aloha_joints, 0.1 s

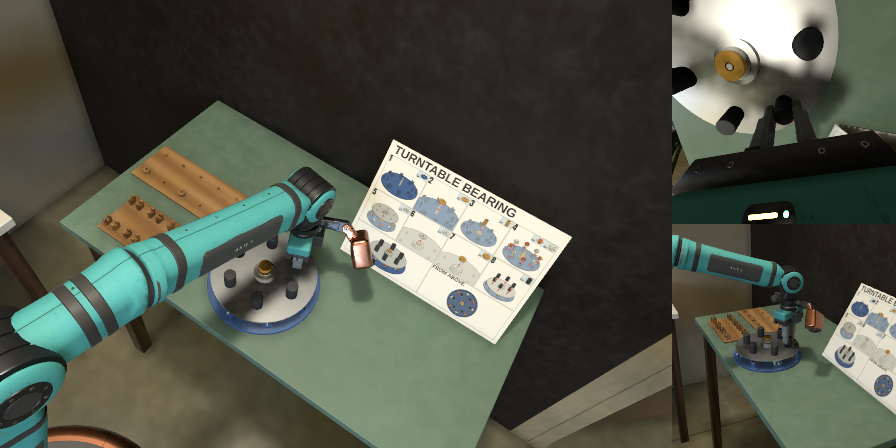R joints 6 11 95 0 73 55, 759 -73 873, 0 0 -100, 88 48 0, 24. Camera 246 -393 1847, 53 26 -81, 60 -79 14
[0.103, 0.197, 1.665, -0.003, 1.278, 0.966, 0.22]

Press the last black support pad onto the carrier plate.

[0.103, 0.201, 1.674, -0.003, 1.266, 0.966, 0.01]
